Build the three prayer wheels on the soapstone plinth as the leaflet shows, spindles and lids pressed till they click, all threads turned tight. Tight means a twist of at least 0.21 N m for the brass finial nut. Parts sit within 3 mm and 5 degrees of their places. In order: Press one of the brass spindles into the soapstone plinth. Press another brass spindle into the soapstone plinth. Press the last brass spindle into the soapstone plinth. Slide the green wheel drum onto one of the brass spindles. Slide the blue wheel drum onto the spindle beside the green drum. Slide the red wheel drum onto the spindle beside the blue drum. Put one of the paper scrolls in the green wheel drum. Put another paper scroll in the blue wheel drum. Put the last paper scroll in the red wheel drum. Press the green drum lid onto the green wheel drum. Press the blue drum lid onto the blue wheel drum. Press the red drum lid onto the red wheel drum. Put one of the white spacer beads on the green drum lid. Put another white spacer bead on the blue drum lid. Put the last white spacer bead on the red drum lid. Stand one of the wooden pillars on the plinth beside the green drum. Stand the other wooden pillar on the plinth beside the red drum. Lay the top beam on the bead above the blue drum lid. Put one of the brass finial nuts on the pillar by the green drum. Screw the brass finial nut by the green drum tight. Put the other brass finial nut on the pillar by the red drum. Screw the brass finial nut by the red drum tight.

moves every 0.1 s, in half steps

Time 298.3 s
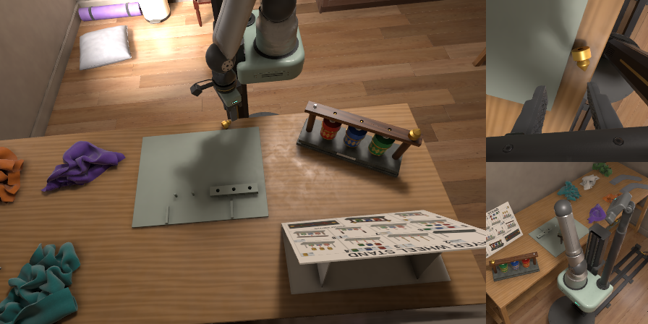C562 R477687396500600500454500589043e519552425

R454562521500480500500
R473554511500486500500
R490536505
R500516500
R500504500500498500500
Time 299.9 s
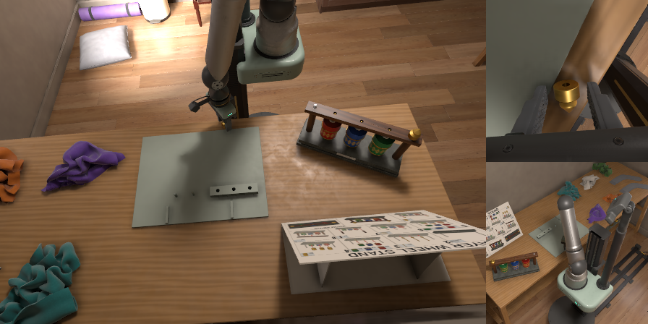C562 R472706398500600500444500583043e501562412

R500508500
hold
hold
R500500500500500500472
hold
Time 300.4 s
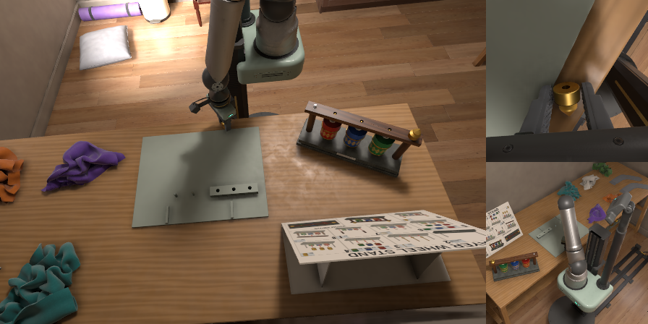C562 R472707398500600500444500583027e500563412

hold
hold
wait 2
R500486500502500498500
R504468500502500496500
R520446498507502487500
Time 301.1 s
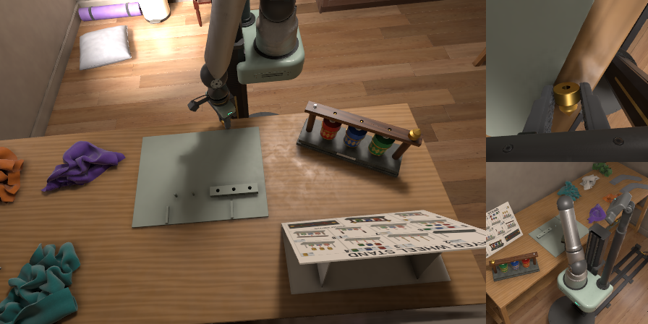C562 R472702398503600501444501583027e503561413

R536432498514504476500
R552432495515502474500
R560440494514502476500
R556456494515504474500
R546470495517504470500
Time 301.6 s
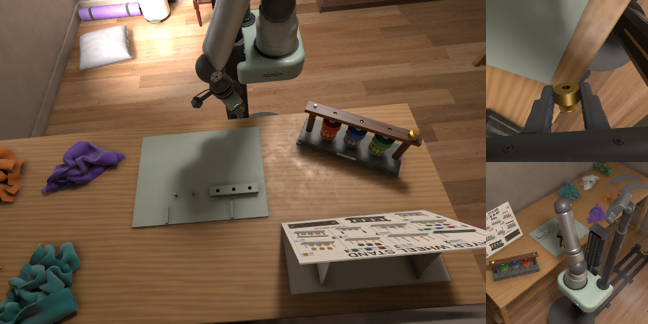C562 R486686397526596513447503585027e513556419

R542476496517504466500
R544474497517504466500
R550472497517504468500
R556472494517506468500
R561468492517504468500
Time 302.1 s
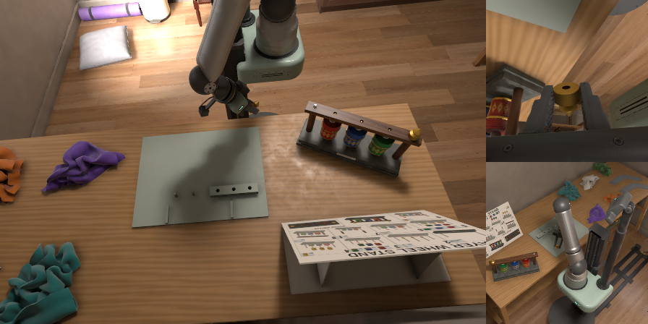C562 R500679395554580525452505588027e511559414

R567466491519504468500
R571464491517504468500
R573464490517504466500
R569464489517504466500e492512483
R565466489517506468500
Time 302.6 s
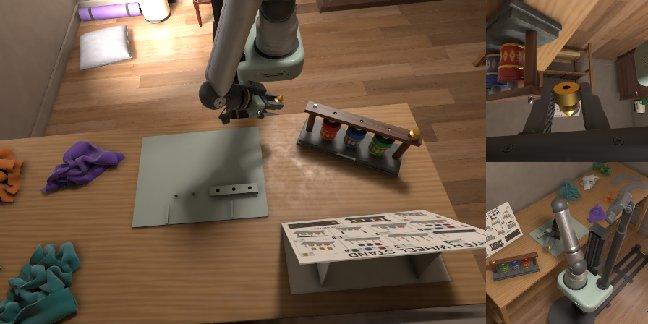C562 R519669392576555534457505590027e511562410

R557468492517506468500
R552474493517504468500
R543476492517504468500
R539478492517506468500
R538480494517506468500
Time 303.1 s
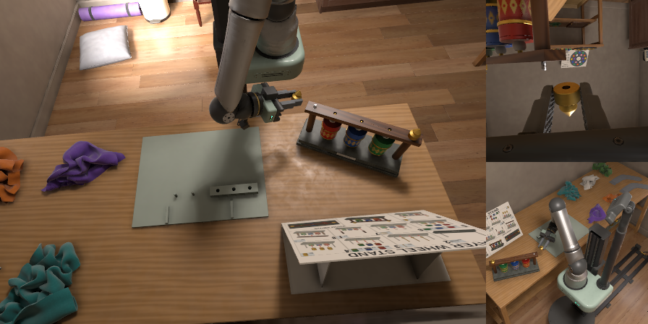C562 R532662389590524536462503593027e509568403

R540482494517504470500
R553488490513502474500
R565496487510502481500e502522480
R547508491509502485500e484524482
R518518496505502489500e480526480
